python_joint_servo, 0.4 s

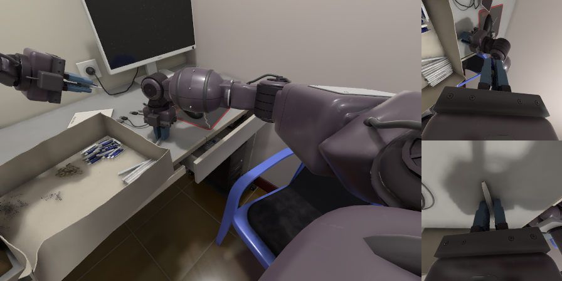R joints 82 58 -46 76 78 -89 92, 791 -281 15, -7 12 -99, -87 -50 0, 13. L joints 106 34 -51 71 -79 52 -123, 825 -125 241, 11 -84 -53, 9 -52 85, 8. Torso joints 98. Camera 298 -57 444, 55 -51 -67, -68 -73 0
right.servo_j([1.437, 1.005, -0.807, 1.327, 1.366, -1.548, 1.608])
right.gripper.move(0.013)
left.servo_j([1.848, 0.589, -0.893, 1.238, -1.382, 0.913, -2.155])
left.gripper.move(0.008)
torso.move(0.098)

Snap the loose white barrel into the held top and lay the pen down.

right.servo_j([1.443, 1.007, -0.805, 1.330, 1.369, -1.556, 1.612])
right.gripper.move(0.000)
left.gripper.move(0.000)
